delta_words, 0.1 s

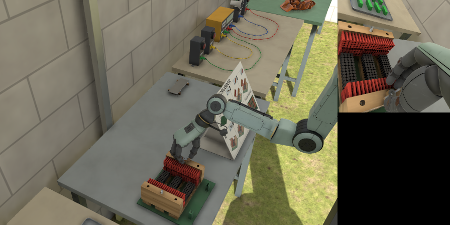R 84 993 933, 1 100 0, -95 1 -31, 24, tips 16 34 149, 30 76 150, 9 79 150, -14 48 80. Base. Camera 1942, 1 63 78, 100 -1 0

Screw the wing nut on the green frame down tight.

R left 1 cw 10 close 15t505504500i500500500m499495499r500500500 B500500500
